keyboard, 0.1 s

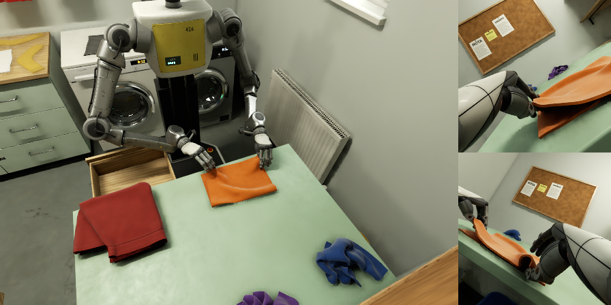R -49 909 706, 58 67 -47, 39 -73 -56, 37, tips 14 24 135, 25 78 135, 6 77 135, -11 78 132. L 199 916 732, 10 75 -65, -19 66 73, 0, tips 19 -52 133, 28 -60 137, 5 -41 130, -11 -51 132. Base. Camera 1748, 3 75 66, 100 -5 0

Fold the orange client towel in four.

R> a1 r1 x11
